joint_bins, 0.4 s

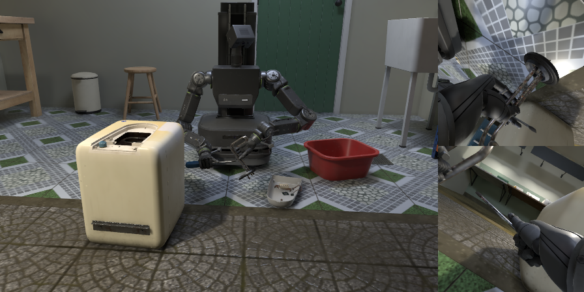R joints 12 22 -33 95 -24 -28 64, 582 -108 136, 57 25 -78, 81 -2 59, 0, tips 54 82 66, 19 39 47, 5 26 51, -8 22 49, -23 31 59. L joints 42 39 -64 104 67 -42 -137, 524 24 189, 79 -54 -28, 56 46 69, 0, tips 13 -30 104, 18 -44 104, 4 -41 103, -10 -38 101, -24 -44 91. Torso joints 48. Base. Camera 2111 3 779, -95 -5 -31, -5 100 0

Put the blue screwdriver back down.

128 128 128 128 128 128 128 0 128 128 128 128 128 128 128 128 128 128 128 128 128 128 128 136 119 115 128 99 129 104 0 128 128 128 128 128 127 128 128 128 128 128 128 129 129 128 128 128 128 128
